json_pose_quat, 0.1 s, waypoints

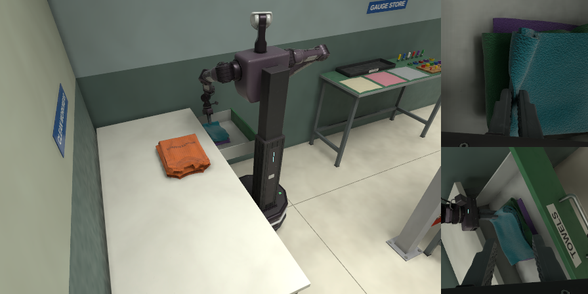R 349 -171 943, 41 62 -67, -38 -55 -74, 40. L 487 158 744, -30 2 -95, -95 3 30, 7. Base. Camera -1276 917 1921, 72 -35 -60, -45 -89 -3
{"right": {"position": [0.349, -0.171, 0.943], "rotation": [0.389, -0.873, 0.269, -0.117], "gripper": 0.040}, "left": {"position": [0.487, 0.158, 0.744], "rotation": [0.100, 0.685, -0.712, -0.114], "gripper": 0.007}, "base": [0.000, 0.000, 0.000]}

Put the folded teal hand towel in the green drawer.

{"right": {"position": [0.349, -0.170, 0.943]}, "left": {"position": [0.488, 0.158, 0.744], "rotation": [0.104, 0.684, -0.713, -0.117], "gripper": 0.006}, "base": [0.000, 0.000, -0.001]}
